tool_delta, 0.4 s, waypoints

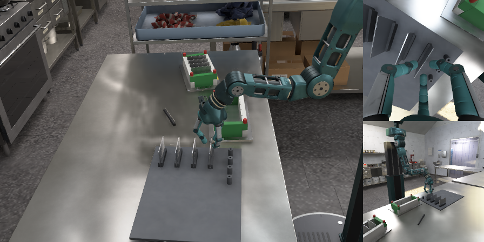R 51 851 1147, -5 100 1, 99 5 -13, 30, tips 0 -23 152, 20 12 152, -20 12 152. Base. Camera 953, -4 55 83, 100 6 0

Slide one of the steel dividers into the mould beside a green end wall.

R498501524500500500499i500500500m500500500 B500500500
